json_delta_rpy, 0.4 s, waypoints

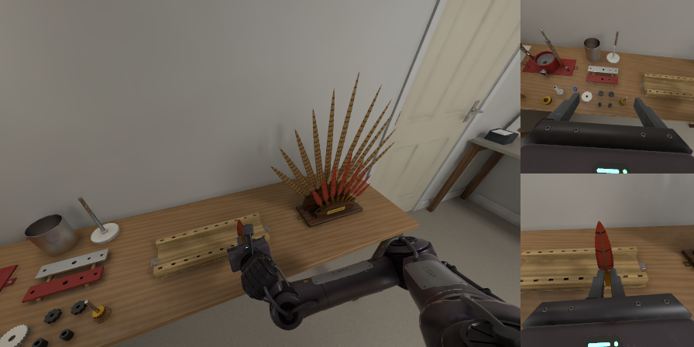R 514 -106 109, 86 -3 -50, 0 -100 6, 11. L 387 419 326, 71 0 -70, 0 -100 0, 100. Base. Head -20 35. Camera 136 -27 646, 77 -28 -58, -34 -94 0

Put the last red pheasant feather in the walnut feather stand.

{"right": {"position": {"x": 16.0, "y": -147.7, "z": -3.8}, "rotation": {"roll": -17.6, "pitch": 0.1, "yaw": -0.4}, "grip": 0.06}, "left": {"position": {"x": 0.0, "y": -0.8, "z": 0.3}, "rotation": {"roll": 0.1, "pitch": 0.0, "yaw": 0.0}}, "base": {"forward": 0.0, "left": -0.1, "turn_left": 0.0}}
